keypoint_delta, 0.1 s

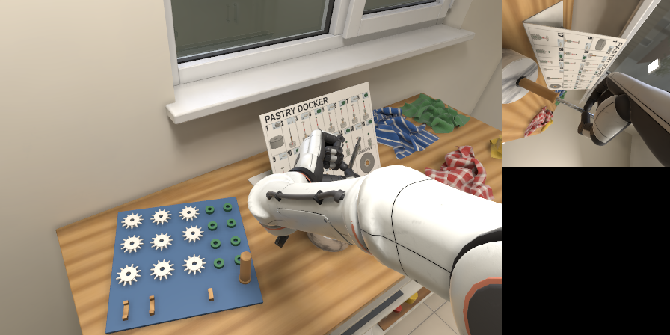R 254 488 580, 92 24 29, -31 1 95, 0, tips 25 53 154, 26 76 156, 9 64 90, -15 60 80, -31 60 72. Base. Camera 725, 3 65 76, 100 -4 0

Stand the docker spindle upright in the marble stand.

R499514500t501506497i501494497m500500500r500500500l501499501 B500500500
